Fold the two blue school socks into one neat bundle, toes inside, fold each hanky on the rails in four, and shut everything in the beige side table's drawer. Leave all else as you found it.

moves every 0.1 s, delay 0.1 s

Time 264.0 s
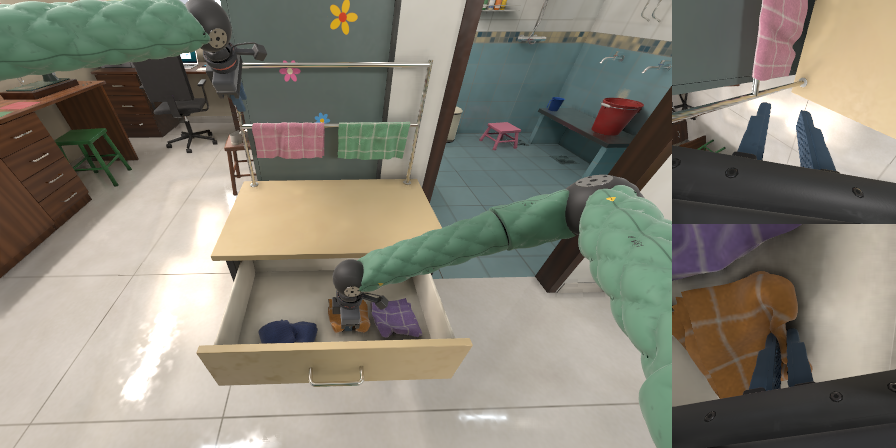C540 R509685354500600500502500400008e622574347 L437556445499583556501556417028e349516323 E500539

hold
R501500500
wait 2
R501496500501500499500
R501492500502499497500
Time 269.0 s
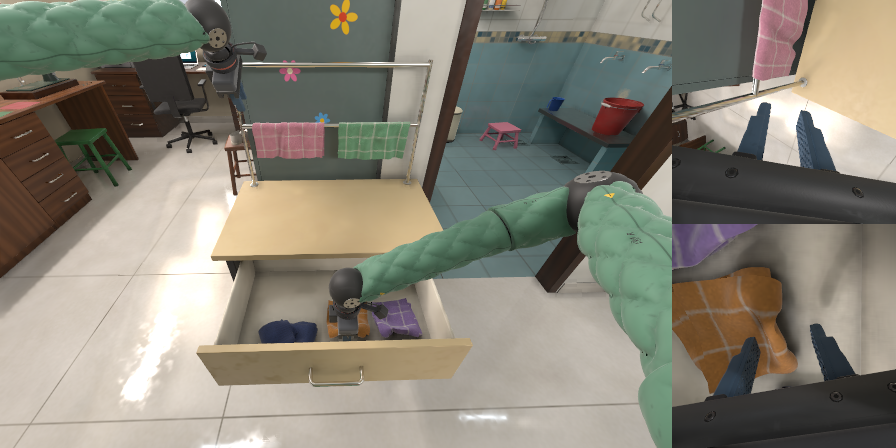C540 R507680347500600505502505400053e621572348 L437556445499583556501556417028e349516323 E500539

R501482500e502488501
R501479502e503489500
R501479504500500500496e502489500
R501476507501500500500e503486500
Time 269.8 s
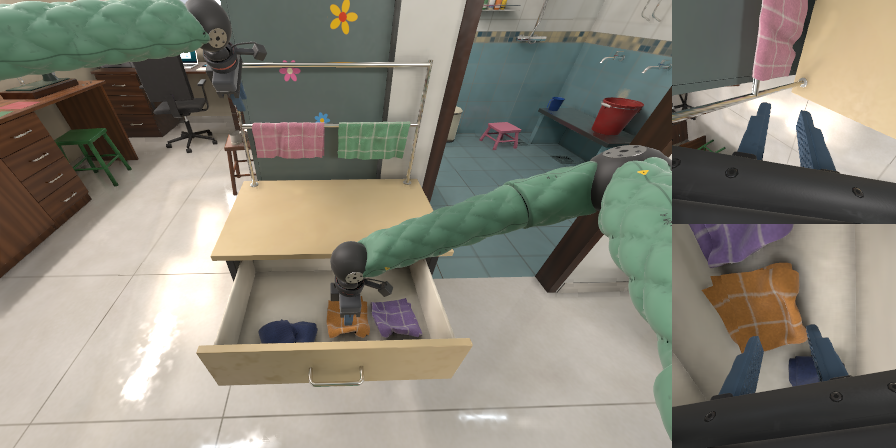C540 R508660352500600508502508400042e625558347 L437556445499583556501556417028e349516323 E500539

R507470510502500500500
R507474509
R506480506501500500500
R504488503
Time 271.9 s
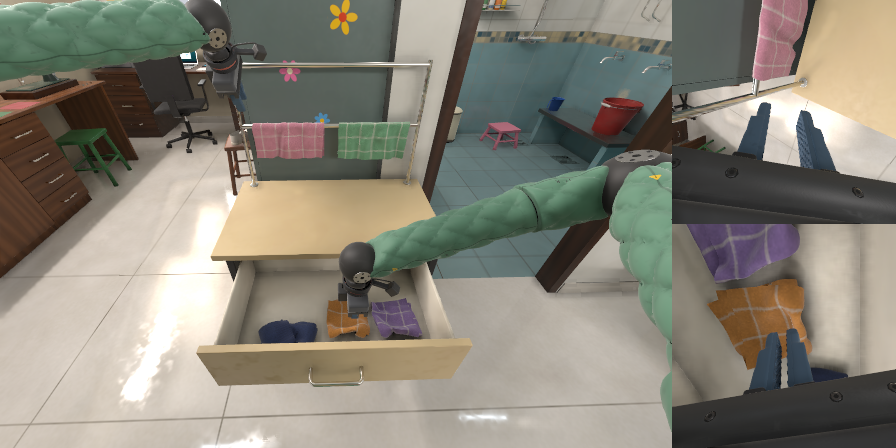C540 R513668351500600505502505400008e628562345 L437557445499583556501556417028e349516323 E500539

R500521496e496515502
R501522496e497517501
R501520496500500501503e496516500
R501520494500500501503e494514501
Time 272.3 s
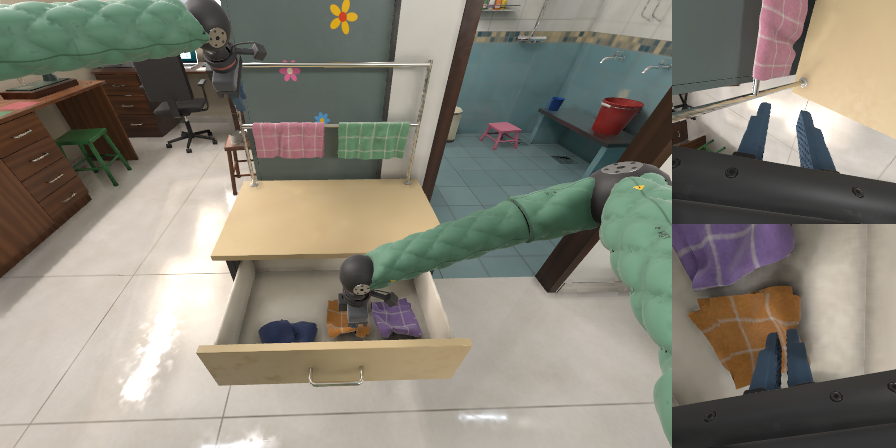C540 R513677350500600505502505400008e627568345 L437556445499583556501556417028e349516323 E500539

R500517492501500500503e495515501
R500512493501500500497e495512501
R501508494
R501504497
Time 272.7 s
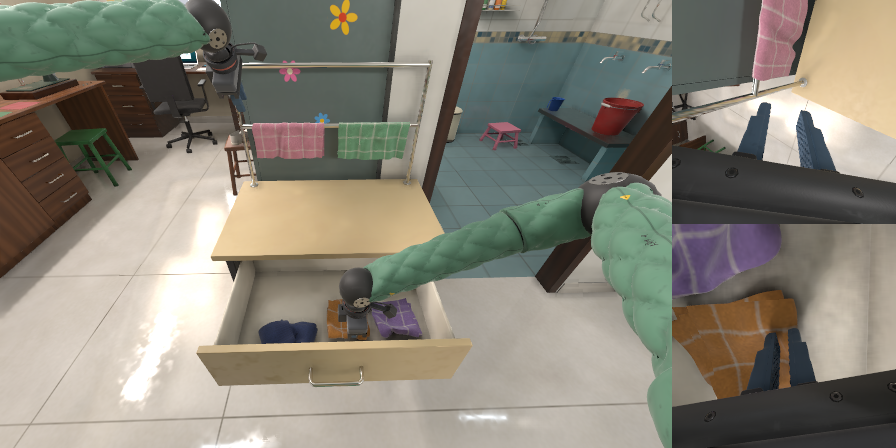C540 R513683348500600505502505400005e626572346 L437556445499583556501556417028e349516323 E500539

R501501498
R501495499
R501488498
R502482499
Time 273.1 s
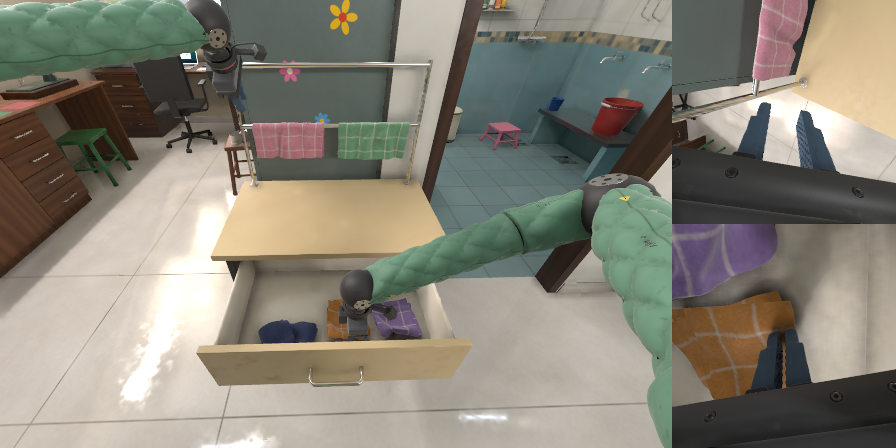C540 R513681347500600506502506400005e626571345 L437556445499583556501556417028e349516323 E500539

R503479499
R505479500
R507480501
R512482502e511486495
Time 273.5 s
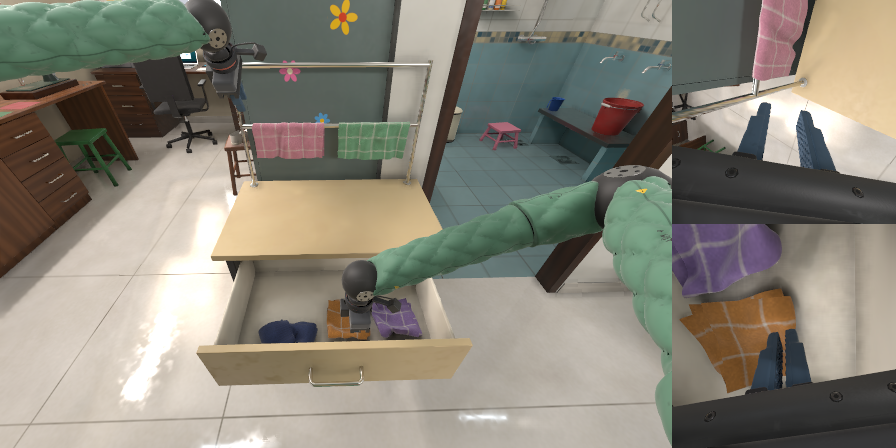C540 R515673348500600506502506400005e630566344 L437556445499583556501556417028e349516323 E500539

R516482503
R520483504
R522485504
R519489504
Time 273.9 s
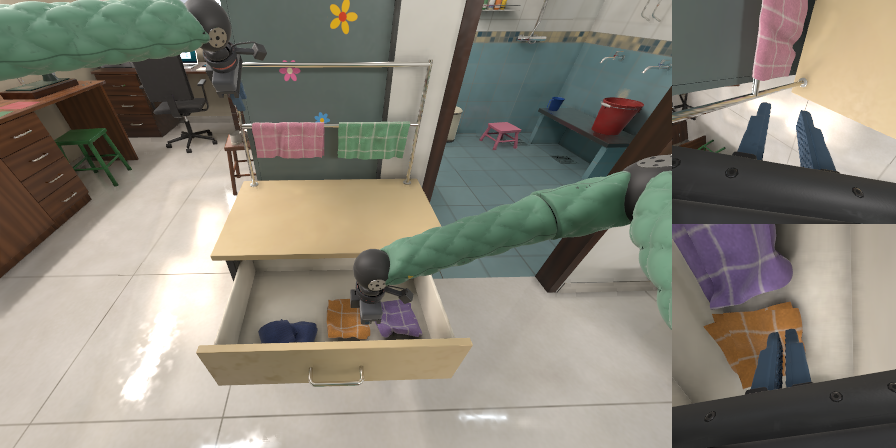C540 R522666349500600506502506400005e637560339 L437556445499583556501556417028e349516323 E500539

R515493503
R509496501
R504498500
hold
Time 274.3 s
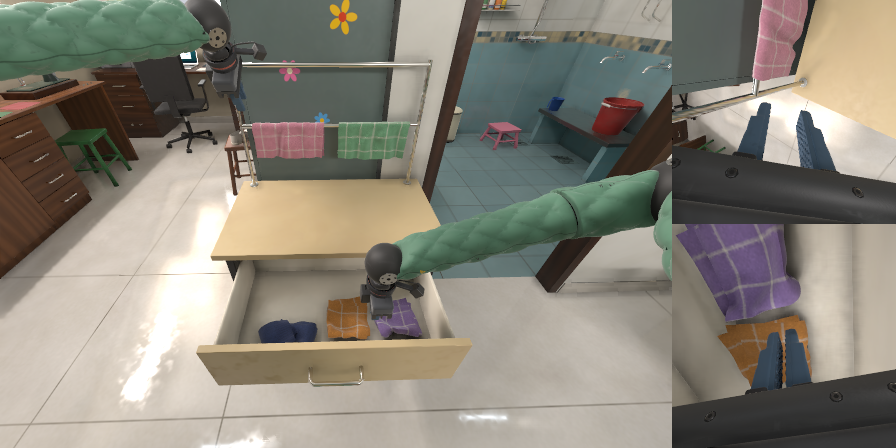C540 R526665350500600505502505400005e641559337 L437556445499583556501556417028e349516323 E500539

hold
R506499500
R513500500
R521502501e515498489
R525504501e517497487
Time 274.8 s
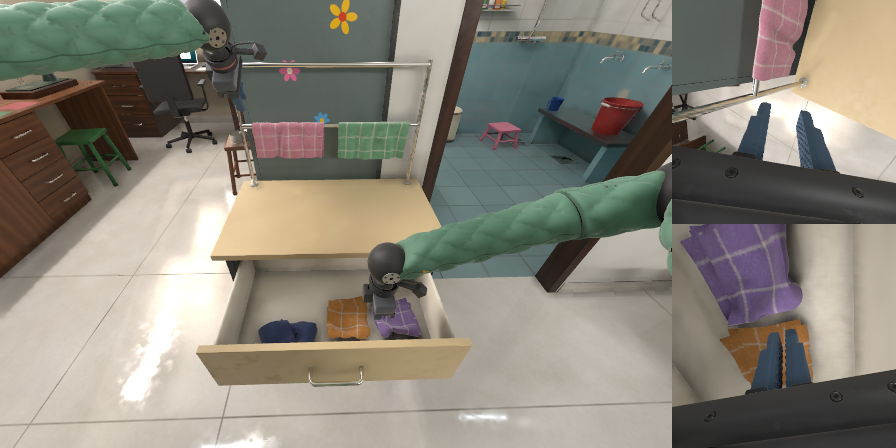C540 R530665351500600505502505400005e645558333 L437556445499583556501556417028e349516323 E500539

R524506501e516501487
R521508500
R514511499
R509514499
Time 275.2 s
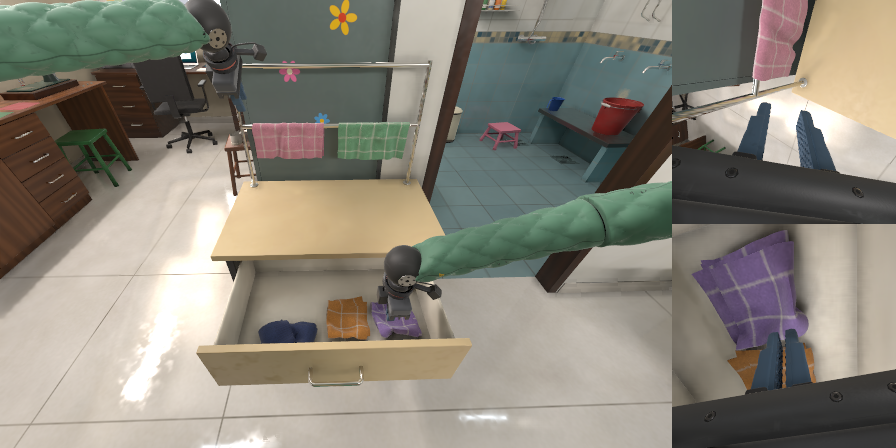C540 R539669351500600505502505400005e651559328 L437556445499583556501556417028e349516323 E500539

R505518498
R503522496
R502522494e494514504
R501520492e494513504
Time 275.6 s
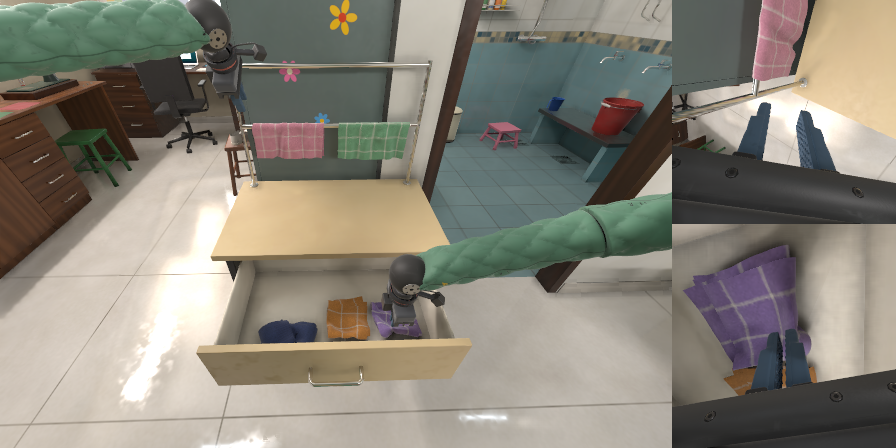C540 R541677350500600505502505400005e651564328 L437556445499583556501556417028e349516323 E500539

R500514494e496510503
R500510494e496507503
R500506496e496505503
R500501497e497504502
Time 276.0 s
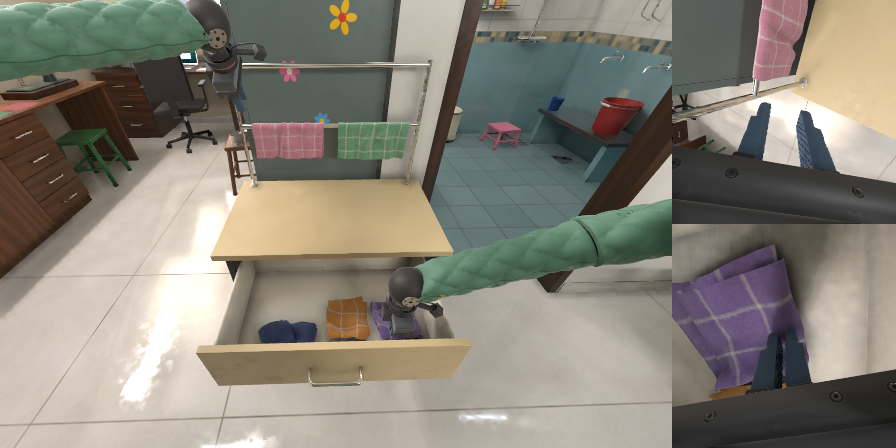C540 R541683348500600505502505400005e650567329 L437556445499583556501556417028e349516323 E500539

R500494499
R501487499
R501480500
R500476500
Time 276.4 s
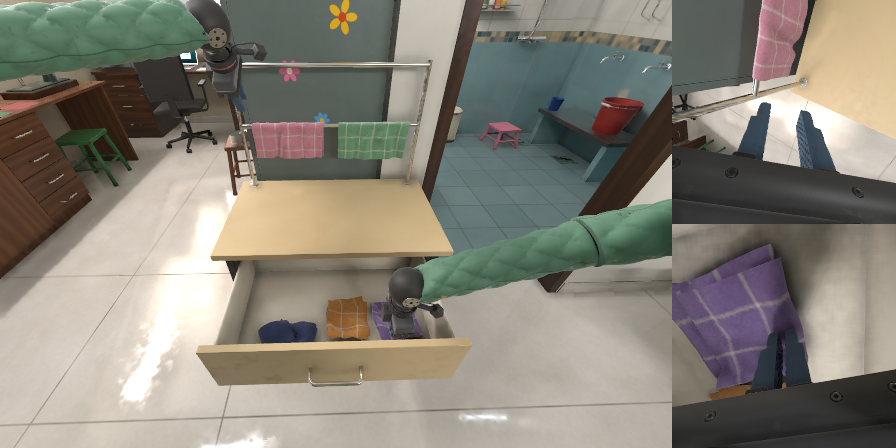C540 R541680348500600505502505400005e651565328 L437556445499583556501556417028e349516323 E500539

R499483500
R500493500
hold
hold
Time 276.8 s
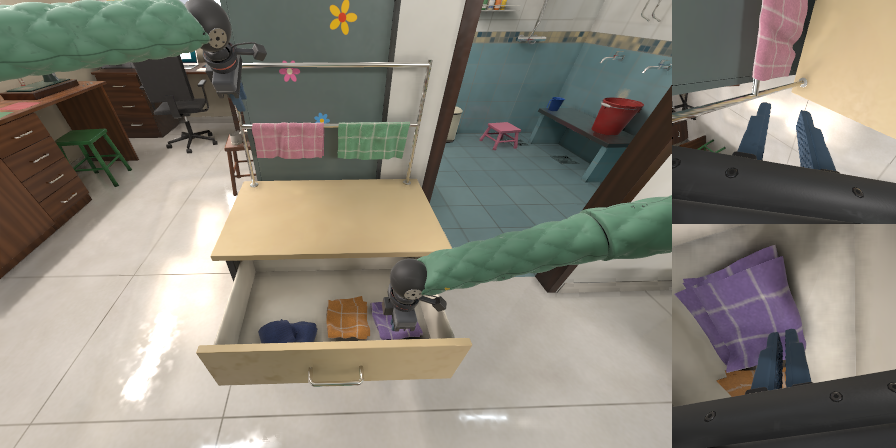C540 R541675348500600505502505400005e652563327 L437556445499583556501556417028e349516323 E500539

hold
hold
R500493499
R499485500501500500504e498492502
R498475502502500500500e500486501 L500499499
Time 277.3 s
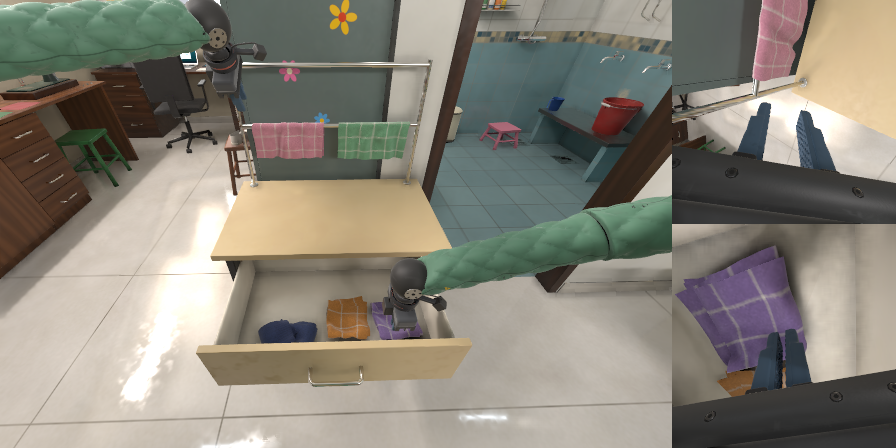C540 R541673348500600506502506400005e652561327 L437556445499583556501556417028e349516323 E500539

R497467503503500500506e500484500
R495461505504500500500e501481500 L500500500
R494457507504500500500e499478501 L500500501e506502507
R492455509504500500500e498477501 L500500501e506503506
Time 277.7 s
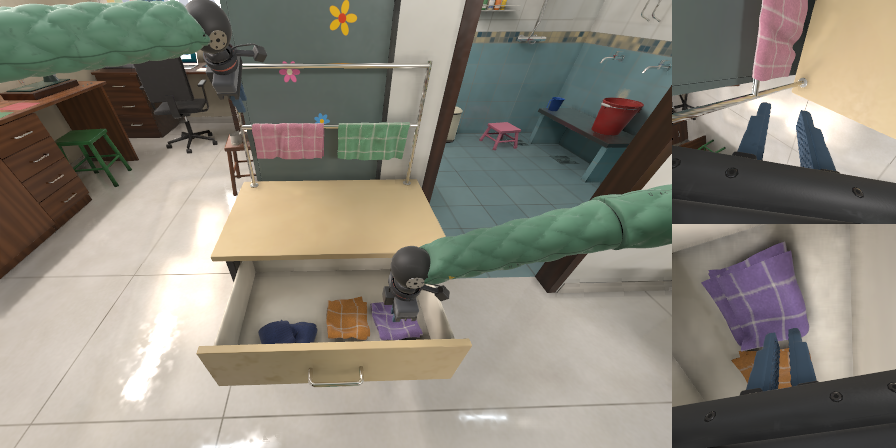C540 R539661350500599510502510401011e653554326 L437557445499583556501556417028e349516323 E500539

R492455510504500500505e497478502 L500500501e507504507
R490456512505500500500e495478503 L501500501e506505507
R489457514506500500500e494480504 L501500501501500500500
R488459517507500500500e490480506 L500501501
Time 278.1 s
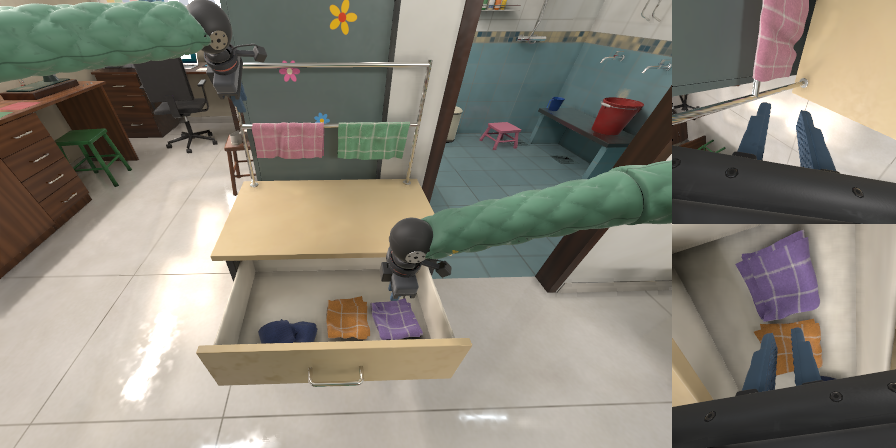C540 R535641355499599517502517401016e652543327 L437557446499583556501556417028e349516324 E500539

R486459520507500500504 L500501502
R484459524508500500500 L500501503
R482460526508500500500 L500501503501500500500
R481462527508500501500e484482510 L500501503
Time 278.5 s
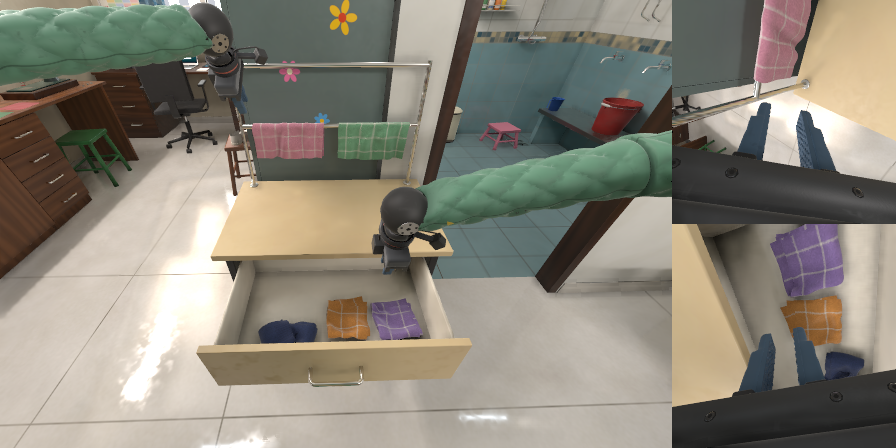C540 R529625365500596527502527404020e648534329 L437558448499582557501557418028e350517324 E500539

R481463528508500501503e483482510 L500502503
R482466530508500500500e482483511 L501502503501500500500
R483469530507500500500 L501502503
R483471531506500500500 L501502504
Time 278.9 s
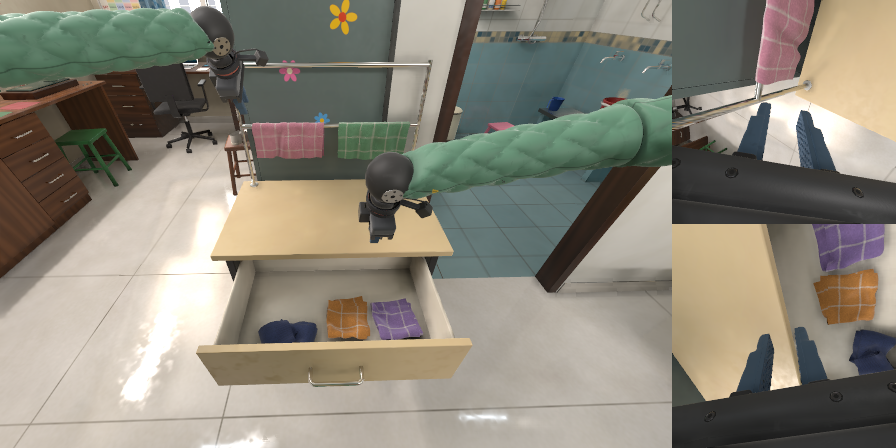C540 R521610377499593538502538407023e641526333 L437560450499581558501558419028e350518325 E500539

R484472531505500500500 L501502504
R484473533504500500500 L501501504501500500500
R484473534504500501500e480491511 L501502504
R484474536505500501500e479492511 L500502504
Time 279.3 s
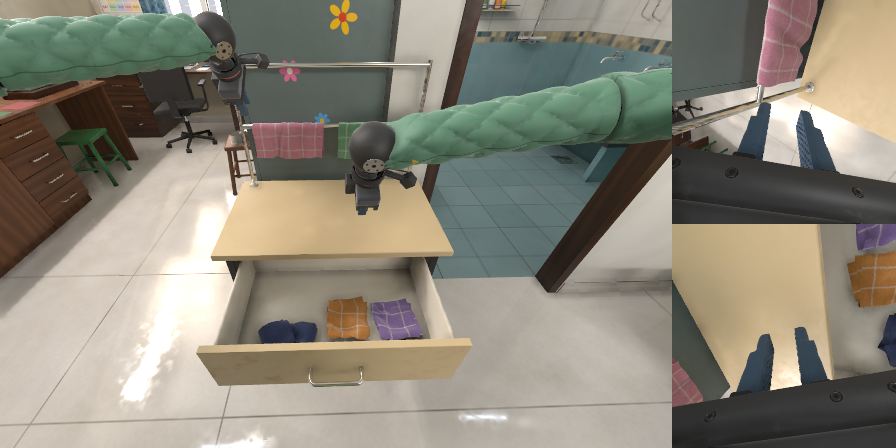C540 R514599391499590543502543410023e633521337 L437561452499581559501559419028e351518326 E500539

R484475537505500500503e478494512 L500503504
R484476539504500500500e477496513 L501503505
R484476541504500500500e475497514 L501503506
R485479541505500500500e475500514 L501504506501500500500
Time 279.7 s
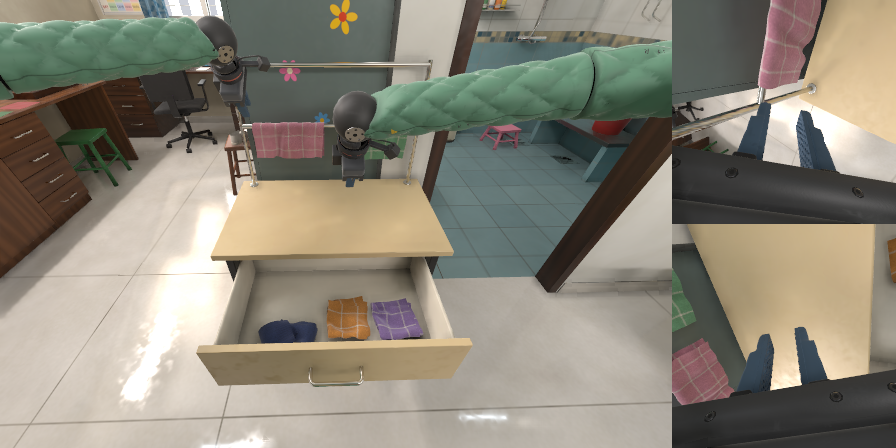C540 R508589408499588548502548412026e625517341 L437563454499581559501559419028e352519327 E500539

R484480540505500501500e474501514 L501504506
R484481540505500501500e473502514 L501503506
R485482541505500501500e472503514 L501503507
R484485541504500500500 L501505508
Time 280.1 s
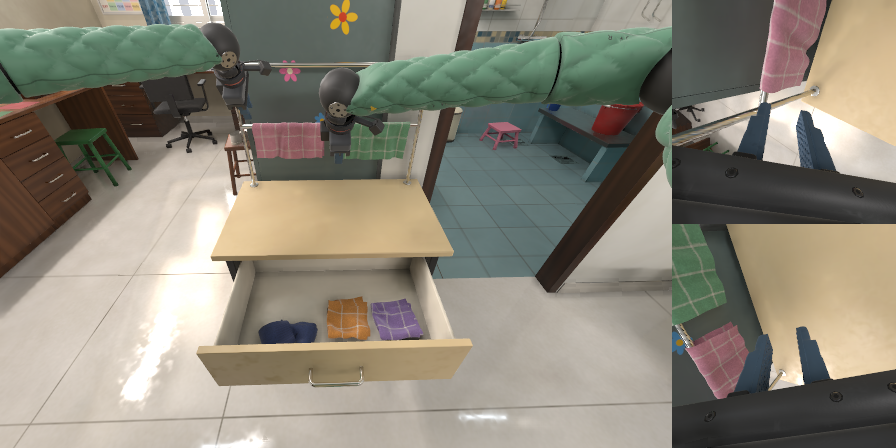C540 R501582425499584554502554416026e615516345 L437566457499581559501559419028e354521329 E500539

R484486541504500500500 L501505508501500500500
R484487541504500500500 L501505509
R483488542504499500500 L501506510
R484489542 L501508512501500501500
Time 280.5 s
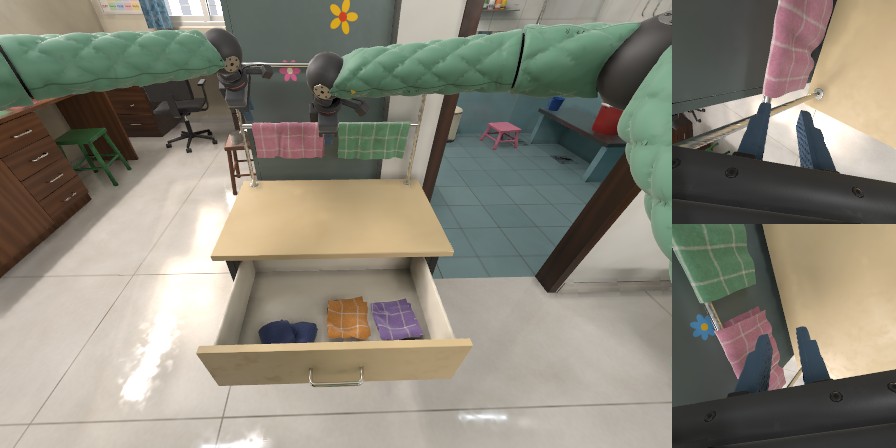C540 R494576443499582557502557418026e603517350 L437569462499580560501560420028e356522331 E500539

R485490542503500501500e463510514 L501508513
R488493542503500501500 L501509514
R492498540 L501510514e516509515
R495505535502500500500 L501511515
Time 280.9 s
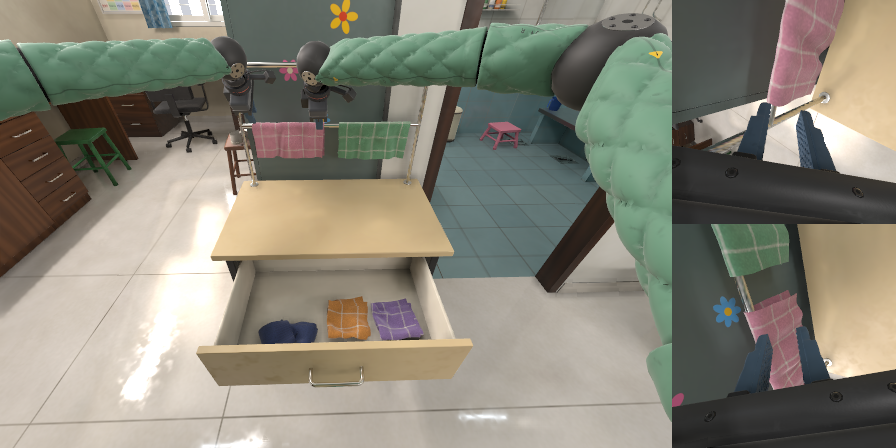C540 R488574461499580560502560420026e591519355 L437574468499580560501560420028e360525334 E500539

R498509530 L502509514
R500510522 L503507511
R500507514 L502504506
R501502506 L501501502
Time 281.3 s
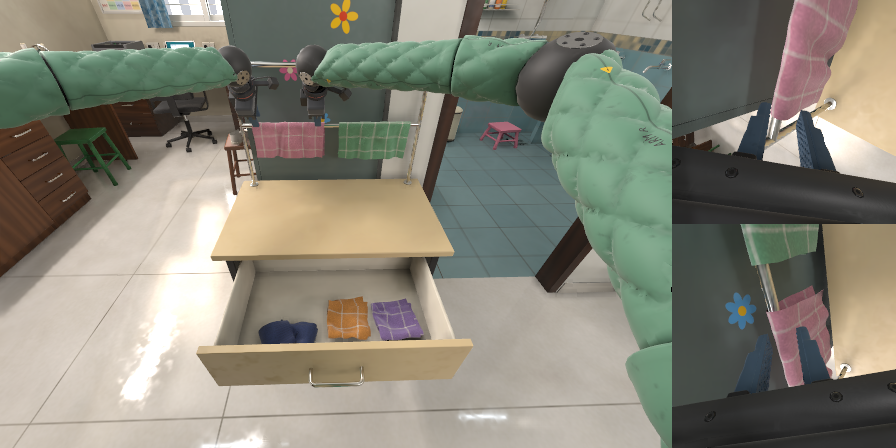C540 R487578473499580560502560420026e584524357 L437578473499580560501560420028e363527337 E500539

hold
hold
R501499499
R501500500 L501499499
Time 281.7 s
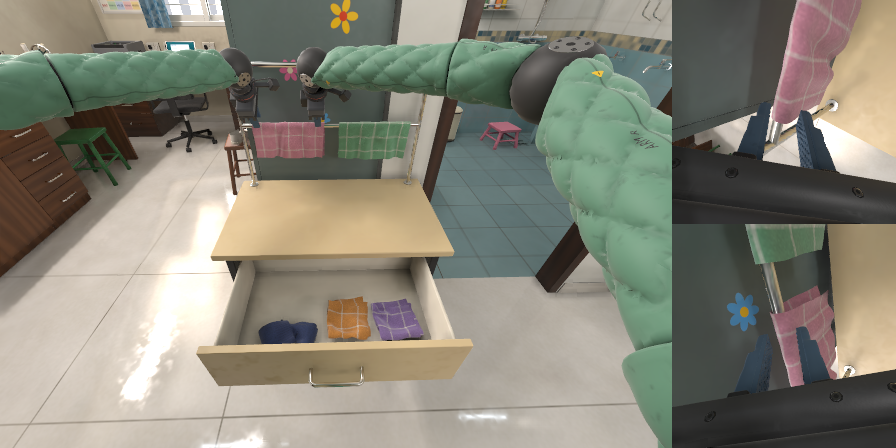C540 R487578474499579561502561421026e584524357 L437578474499580560501560420028e363527337 E500539

R501502502 L501501501
R502504504 L501502502
R502506505 L501504504
R501506505 L501505505
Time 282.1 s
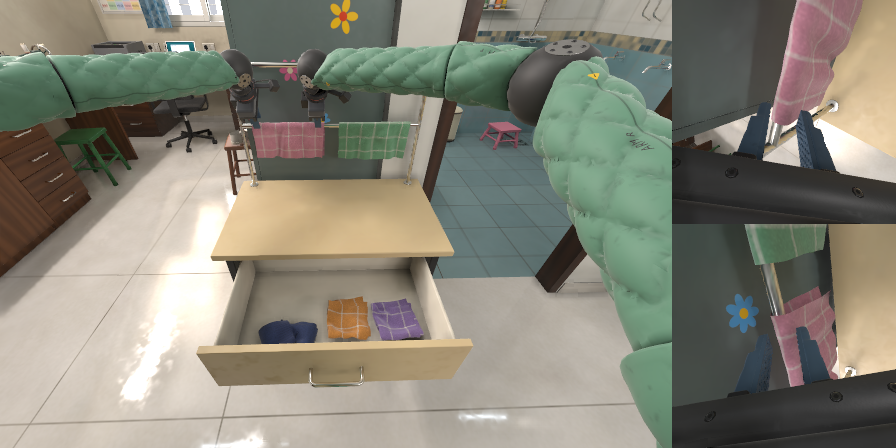C540 R487580476499579561502561421026e583526358 L437580475499580560501560420028e364528338 E500539

R501506504 L501506505
R500506504 L501506504
R501505505 L501505504
R501504505 L501503503
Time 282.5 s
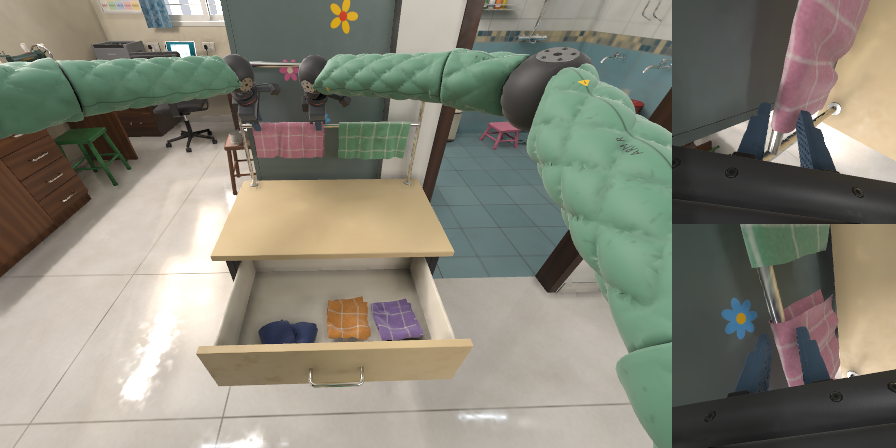C540 R487583478499579561502561421026e581528358 L437583477499580560501560420028e365530339 E500539

R501502504 L501500504
R501499503 L501497504
hold
hold
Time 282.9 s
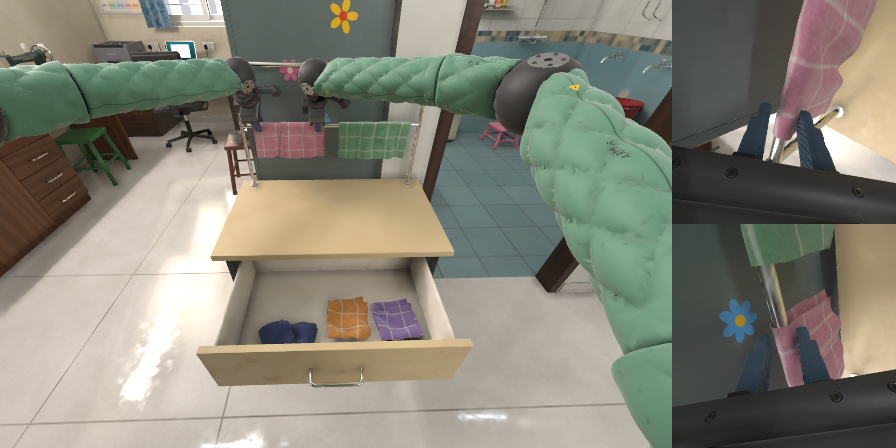C540 R487584481499579561502561421026e580529359 L437584479499580560501560420028e366530340 E500539

R501499499 L501499500e510504507
R501500500 L500501501
R501501501 L501501502
R501501501 L501502501
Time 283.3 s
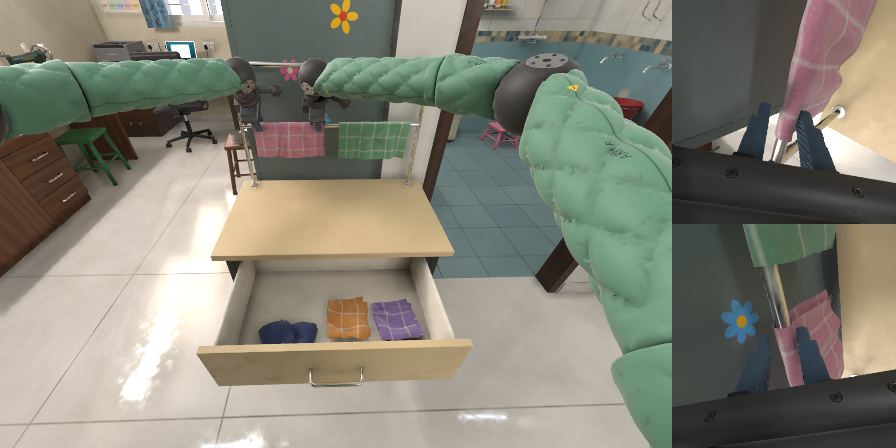C540 R487585481499579561502561421026e579529359 L437584480499580560501560420028e367530341 E500539

L501500500
L501499499
hold
hold
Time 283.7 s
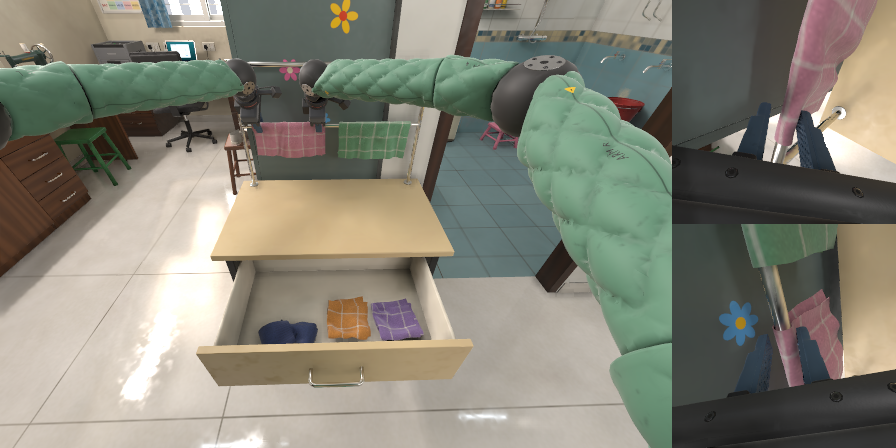C540 R487585481499579561502561421026e579530359 L437585480499580560501560420028e367530341 E500539

hold
hold
hold
hold
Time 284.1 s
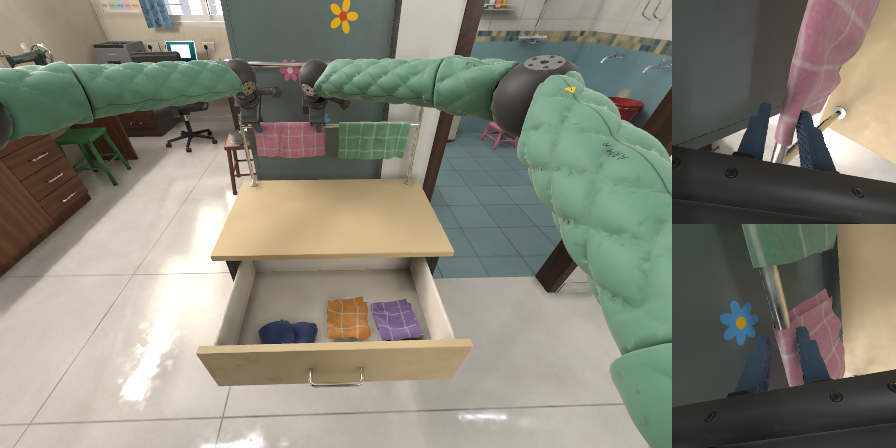C540 R487585482499579561502561421026e579530359 L437585481499580560501560420028e367530341 E500539

hold
R501498498500500500497 L501498498500500500497
R501499497 L501499497
L501500496
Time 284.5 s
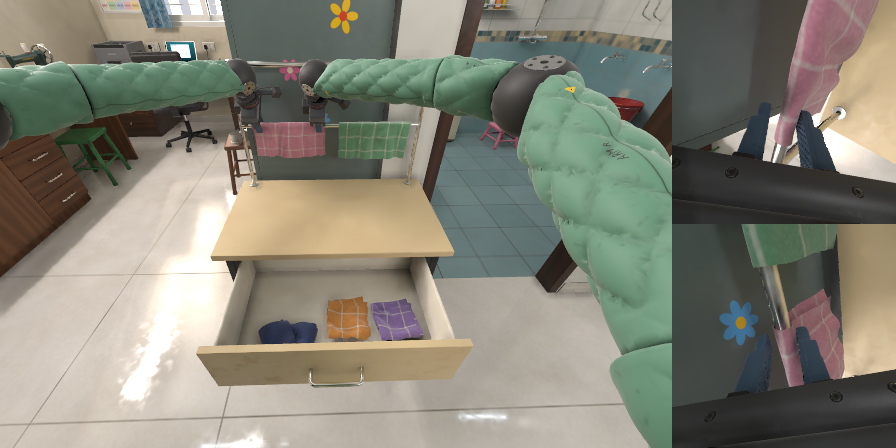C540 R487585481499579561502561421025e579530359 L437585480499580560501560420028e367530341 E500539

R501500497500500500497 L501500496501500500497
hold
R501499497500500500497 L501499498500500500497
hold
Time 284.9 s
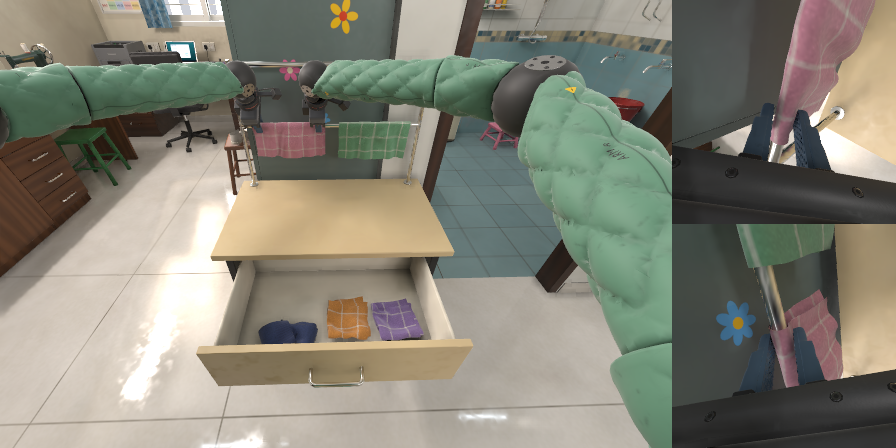C540 R487586481499579561502561421017e580530359 L437586480499579561501561421019e366531340 E500539

R502498498500500501497 L501498498500500500497
L501498498
R501499498500500500500 L501499498500500500497
hold
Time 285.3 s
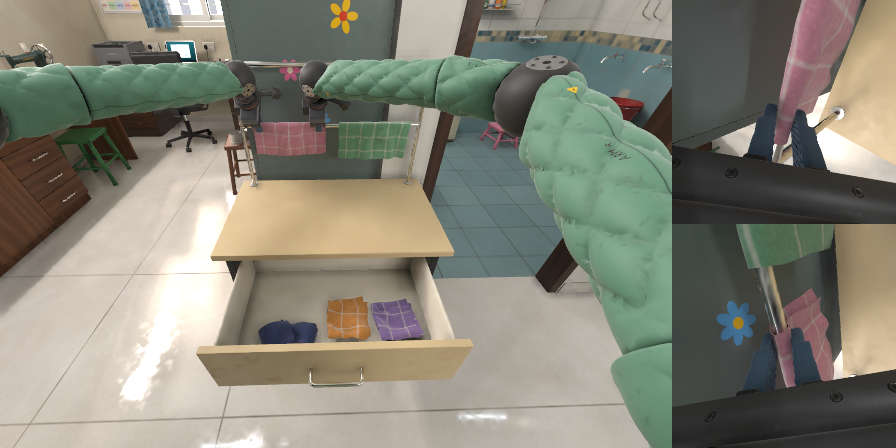C540 R487586481498579561502561421016e580530359 L437586480499579561501561421016e366531340 E500539

hold
hold
R501498499 L501498498
L501498499
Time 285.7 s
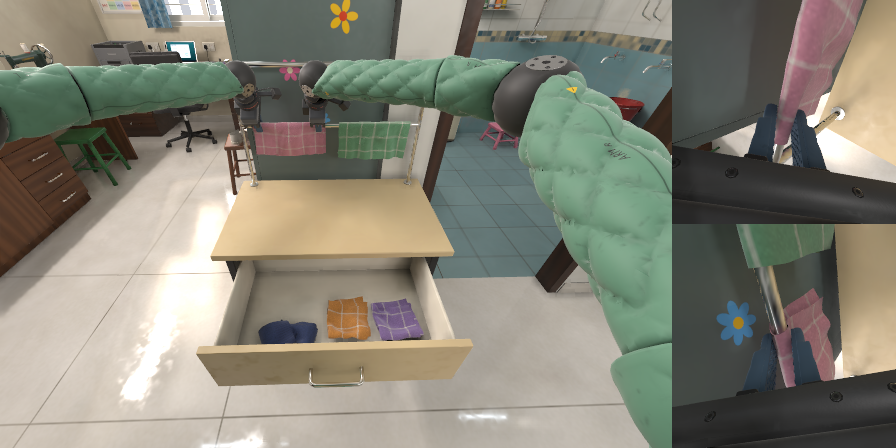C540 R487586481499579561502561421016e580530359 L437586480499579561501561421016e366531340 E500539

hold
hold
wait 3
R501497498 L501497498
R501496497 L501496497
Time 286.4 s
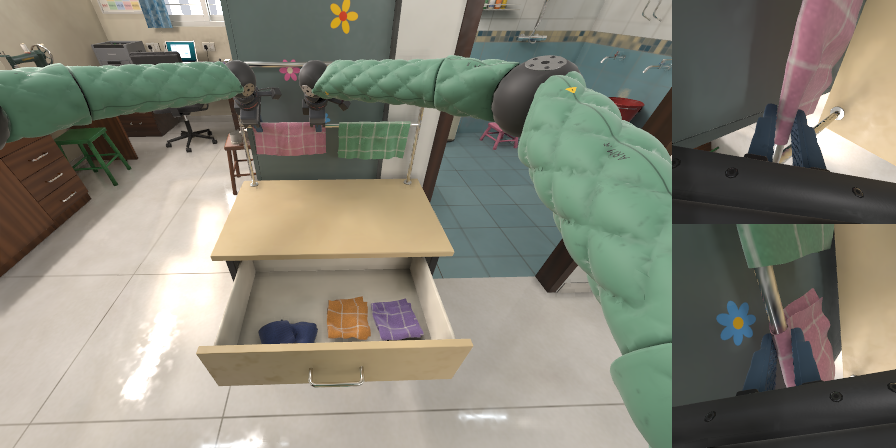C540 R487586481499580561502561421016e580530359 L437586480499579561501561421016e366531340 E500539

R501495497500500500497 L501495496
R502495496 L501494496
R502494495 L501494495
R502494495 L501493495
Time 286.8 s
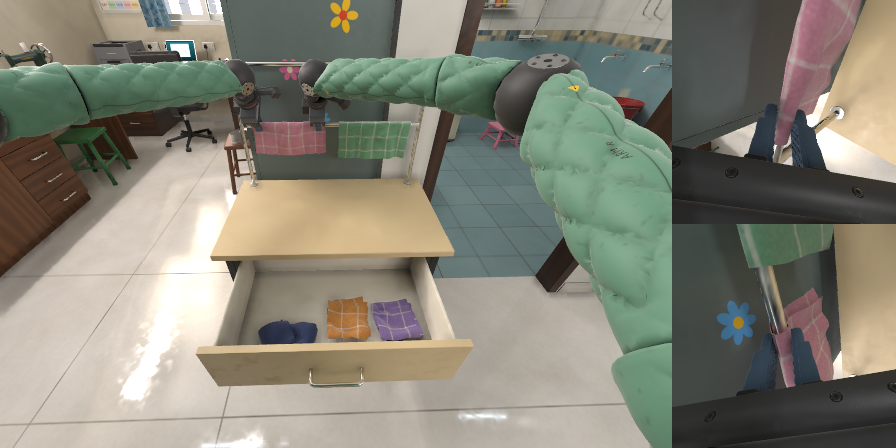C540 R487585480499580561502561420016e580529358 L437585479499579561501561421016e366530339 E500539

R501494495
R501494496 L502494496
R501494496 L502494496
hold
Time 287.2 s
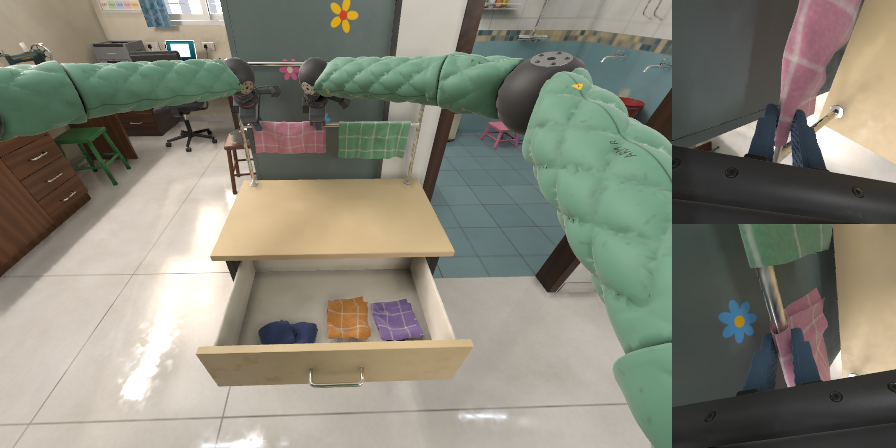C540 R487584479499580560502560420016e581528358 L437584478499579561501561421016e365530339 E500539

R501495496 L501495497
R501495496
L501495497
R501496497
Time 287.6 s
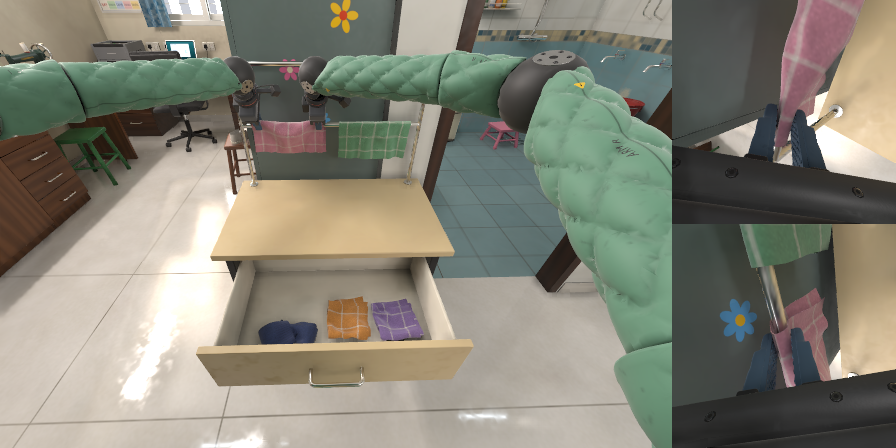C540 R487584479499580561502561420016e581528358 L437584478499580561501561420016e365529339 E500539

R501496497 L501496497
R501496497 L501496497
R501496497 L501496497
R501496497 L501496497500500500497
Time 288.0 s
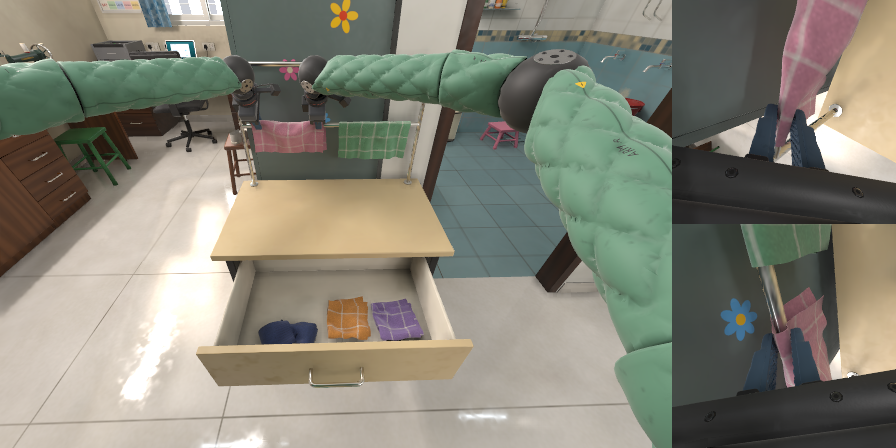C540 R487583478499580561502561420014e581527358 L437582477499579561501561421014e365529339 E500539

R501498498500500500497
R501499499 L501499499
L501499499500500500497
R501497498500500500497 L501497498
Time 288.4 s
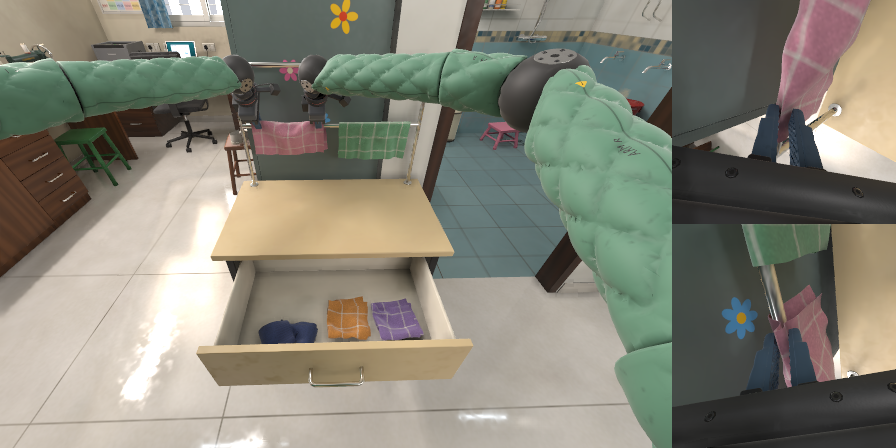C540 R487582478499580560502560420011e581527358 L437582477499580561501561420010e365529339 E500539

R502497497 L501497498500500500497
R501498498500500500497 L502496497
R501497497 L501497498500500501497
R501497497 L501496497
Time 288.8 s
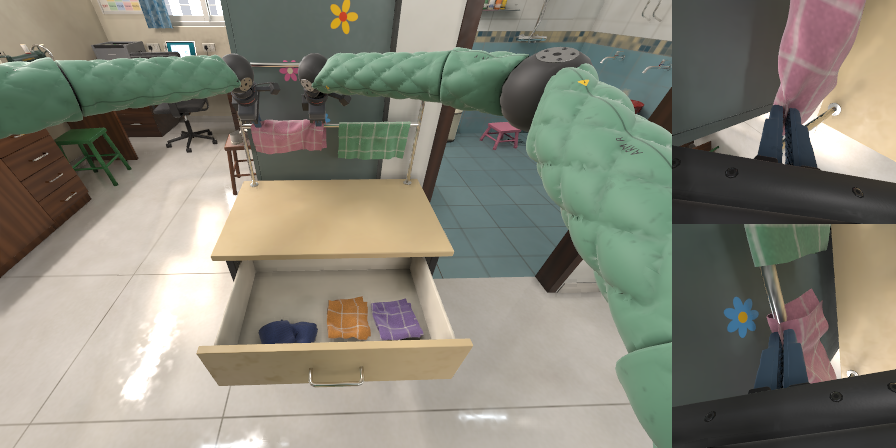C540 R487582478499580560502560420002e582527358 L437581477499579561501561421002e364529339 E500539

R502495497 L501498496
R501494496 L501496496
R501493495 L502494495
R501492494 L502493495500500500507
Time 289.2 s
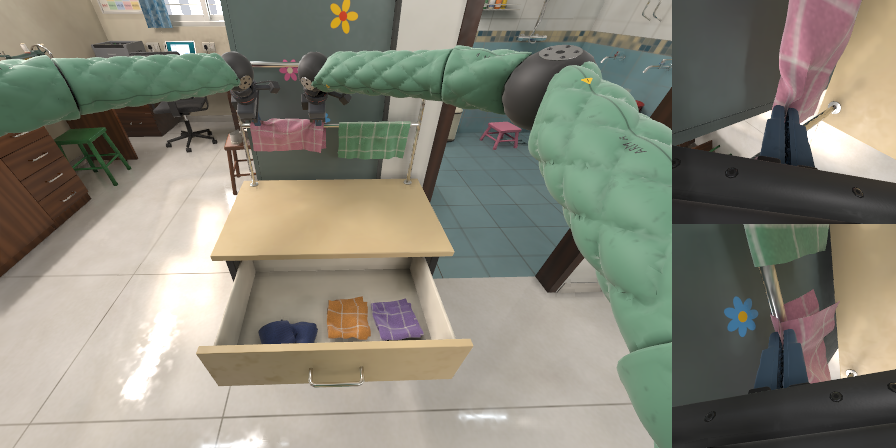C540 R487580477499580560502560420002e583526358 L437580475499580561501561420002e364528338 E500539

L501494496
hold
hold
hold
